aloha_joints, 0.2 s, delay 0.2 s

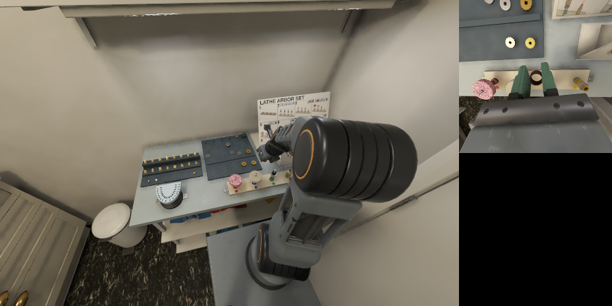R joints 24 2 133 25 27 -50, 420 -119 130, 39 4 -92, 10 -99 0, 23. Torso joints 488. Base. Camera 16 147 664, 65 -16 -75, -24 -97 0
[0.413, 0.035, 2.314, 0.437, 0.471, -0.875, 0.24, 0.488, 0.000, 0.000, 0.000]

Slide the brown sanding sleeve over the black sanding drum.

[0.615, -0.028, 2.412, 0.582, 0.545, -1.283, 0.00, 0.488, 0.000, 0.000, 0.000]
